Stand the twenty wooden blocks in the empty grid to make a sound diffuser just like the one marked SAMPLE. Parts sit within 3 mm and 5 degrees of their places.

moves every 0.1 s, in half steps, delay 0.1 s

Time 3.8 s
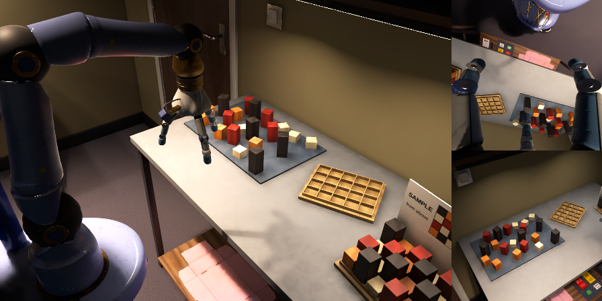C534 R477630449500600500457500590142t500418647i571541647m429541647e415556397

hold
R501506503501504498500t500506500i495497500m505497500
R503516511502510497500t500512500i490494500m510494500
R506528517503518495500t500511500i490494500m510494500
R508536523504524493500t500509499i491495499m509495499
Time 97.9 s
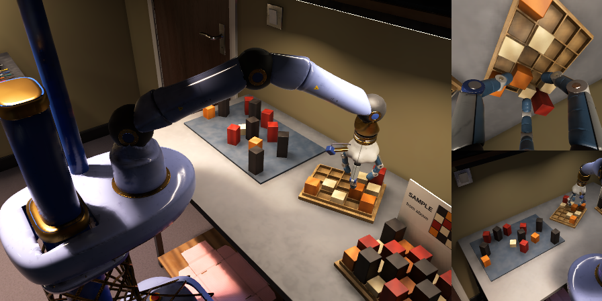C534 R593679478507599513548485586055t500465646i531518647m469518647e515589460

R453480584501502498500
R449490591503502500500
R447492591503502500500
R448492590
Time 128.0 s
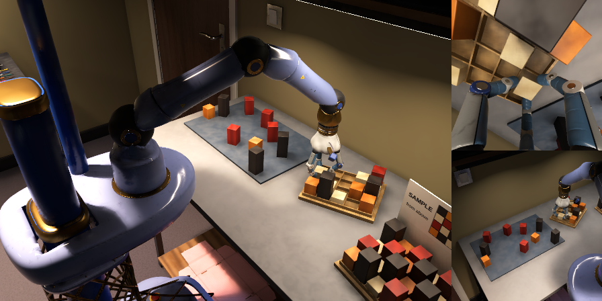C534 R573693499500600500412500548037t500476645i525513646m476514646e512586470

R498502499
hold
Rm515496494
Rt500504498i489497496m511497496
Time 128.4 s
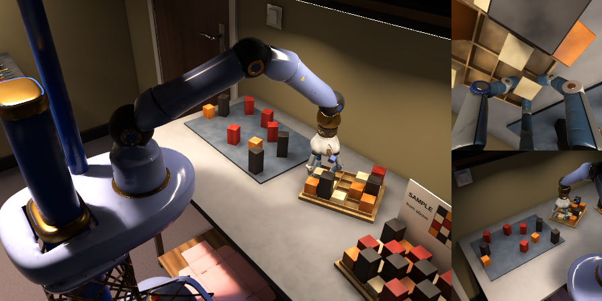C534 R573694499500600500412500548037t500476645i525513646m476513646e512586470

R500500500t500501500i496499499m504499499
R500502500t500499500i501500500m499500500
Rt500499500i501501500m499501500
Rt500498500i501501500m499501500
Rt500497500i502501500m499502500
Rt500493500i505503500m495504500
R500496500t500492501i505504500
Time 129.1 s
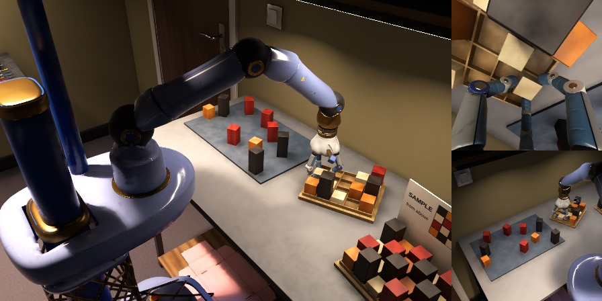C534 R573694499500600500412500548041t500474645i527514646m474514646e512586470

R499490502i503503500
R497470503t500496501
R492452506
R470444525500504500500
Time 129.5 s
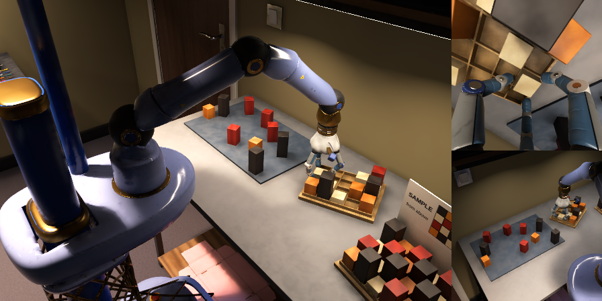C534 R573691500500600500412500548054t500465646i531518646m469518646e511584470

R446444546502506501500
R432450560502506501500
R428456562499508502500
R422462565499508502500
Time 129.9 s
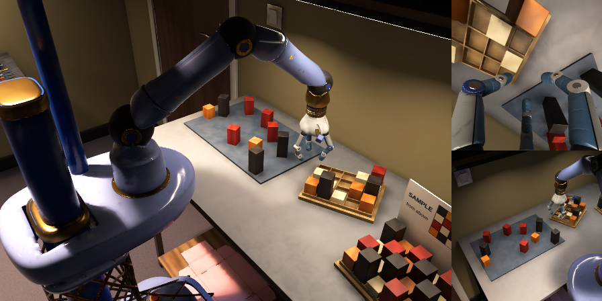C534 R563679508501600501414500551055t500465646i531518646m469518646e503573473

R419468568499508502500
R419476568500508503500
R420482571502508501500
R420486571500508500500
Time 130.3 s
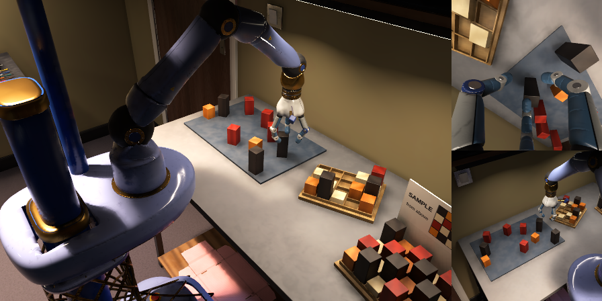C534 R545672523500600500418500557055t500465646i531518646m469518646e493564480

R420488568499508502500
R428492562500508503500
R440500551502506501500
R461516532500504500500
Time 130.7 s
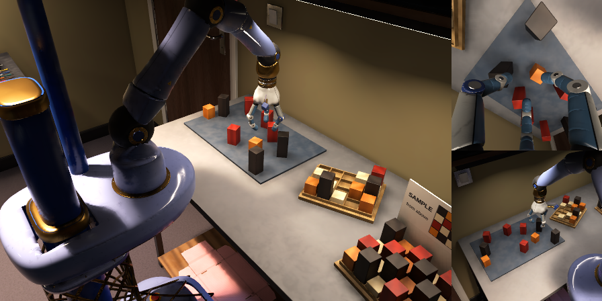C534 R529670536500600500421500561055t500465646i531518646m469518646e485561486

R479526518
R493520508
hold
hold
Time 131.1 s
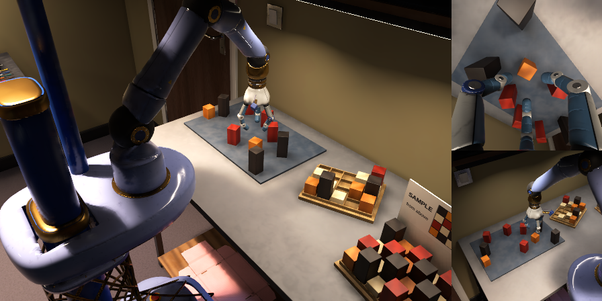C534 R522674542500600500423500563055t500465646i531518646m469518646e484562490

hold
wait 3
R501522498
R501546498e513520519
R501558498e517526523
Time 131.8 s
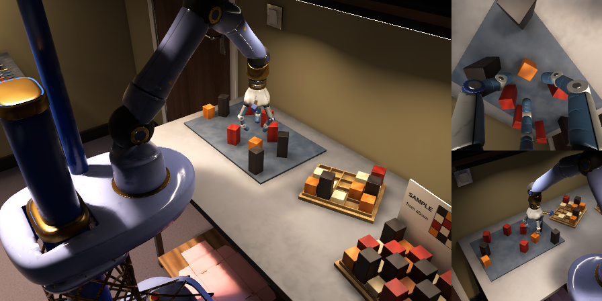C534 R522676542500600500422500563055t500465646i531518646m469518646e485563491

R498560499e518528521
R498550499e515524516
R500536500e511518512
R500520500e505510507
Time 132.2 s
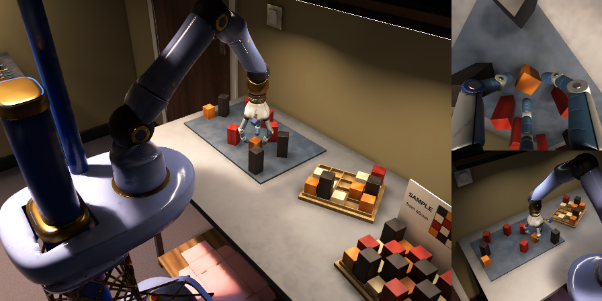C534 R522688542500600500422500563055t500465646i531518646m469518646e488569495

Re502502501
hold
hold
Rt500502500i498499500m502499500
Rt500508500i493496500m507496500
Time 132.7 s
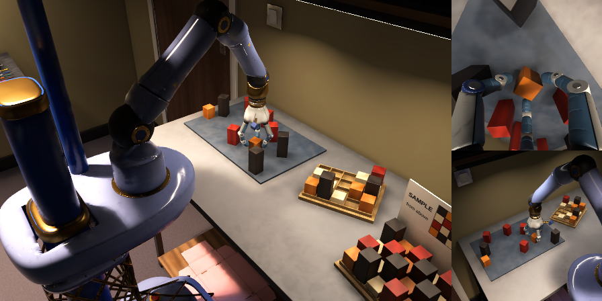C534 R522691542500600500423500563055t500465646i531518646m469518646e489570496

Rt500512500i490494500m510494500
Rt500502500i499499500m501499500
Rt500503499i495497499m505498499
Rt500505497i490495496m510495496
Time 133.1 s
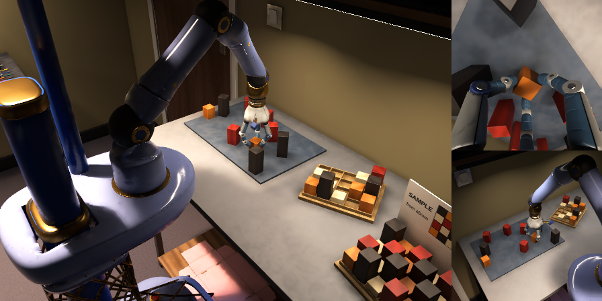C534 R522691542500600500423500563041t500474646i526514647m474514647e489570496

Rt500510496i485492494m515492494
hold
R500496500i487494495m513494495
R501476498i487495495m513495495
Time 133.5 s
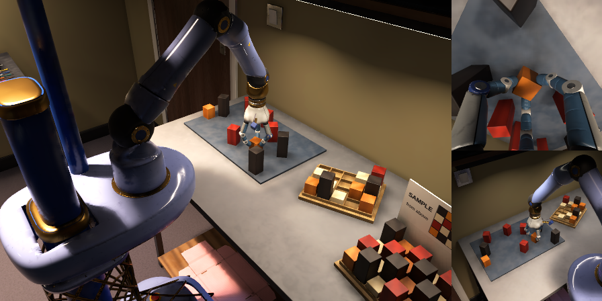C534 R522691542500600500423500563037t500475645i524512646m475512646e489570496

R503452497
R509428492
R517416486
R531414477500498503500
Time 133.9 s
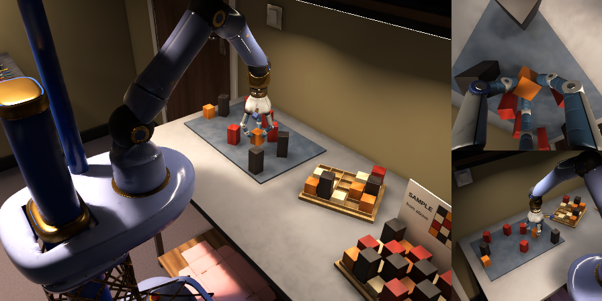C534 R524679541501600500423500563037t500475645i524513646m475513646e486565492

R547422464500496503500
R565452450500496500500
R575482441500494500500
R581496438499494502500
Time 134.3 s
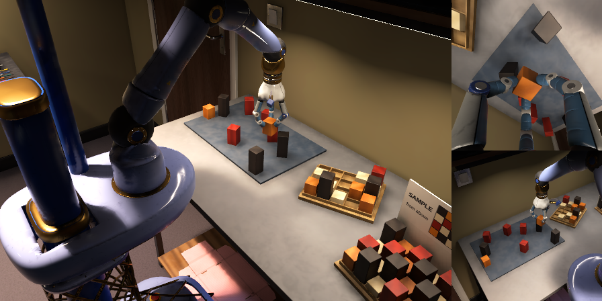C534 R535665532500600501421500561037t500475645i524513646m475513646e486560484

R582500436500494500500
R581504438500494500500
R581508435498494499500
R582510436498494499500
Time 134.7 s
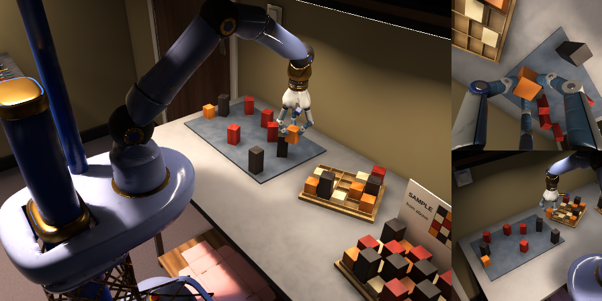C534 R553666518499600500418499557037t500475645i524513646m475513646e494564477

R582510436501494498500
R582510436501494498500
R579510437500494497500
R578510438498494499500
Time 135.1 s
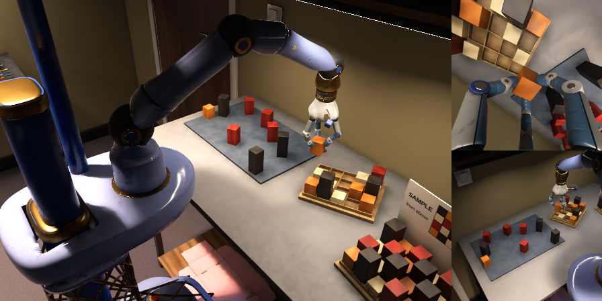C534 R569667506499600501416499554037t500475645i524513646m475513646e504573471

R580510439498494499500t500506498m514496495
R571512446500494497500
R558514455
R536522471
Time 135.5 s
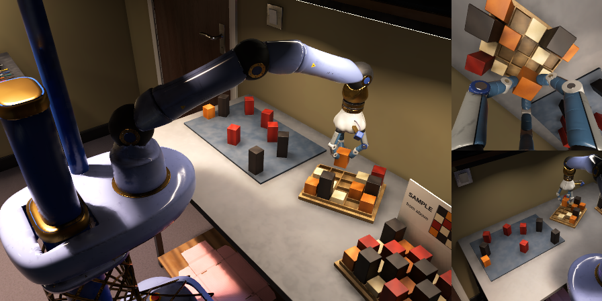C534 R588670492499600500413499549037t500475645i525513646m476513646e513586467

R519528485
R507518495
R501506498500498500500
hold
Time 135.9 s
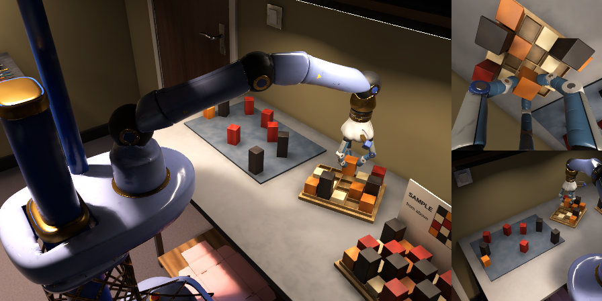C534 R592675489500600500413500549037t500475645i525513646m476513646e516593466

Ri486496495
hold
hold
hold
R499522502500502500500
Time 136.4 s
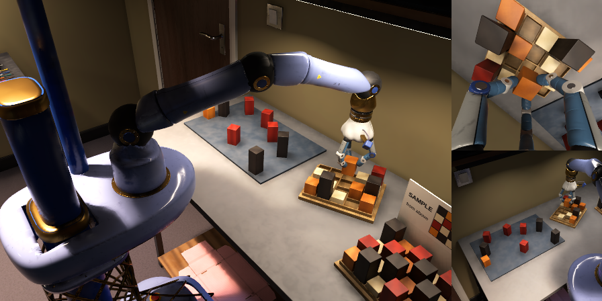C534 R592675489500600500413499548037t500476645i524513646m476513646e516593466

R496546502
R497550500
R498540499
R500524500
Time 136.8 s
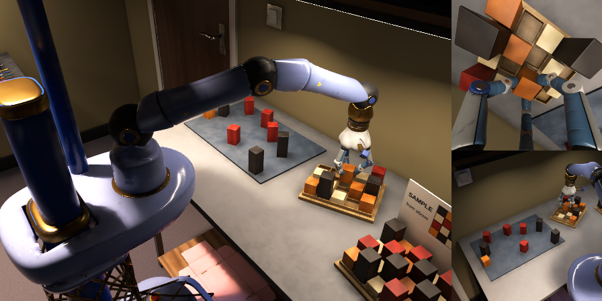C534 R591683489499600500413499549037t500476645i524513646m476513646e517596466

R500514500
R500508500
R500508500
R500512500
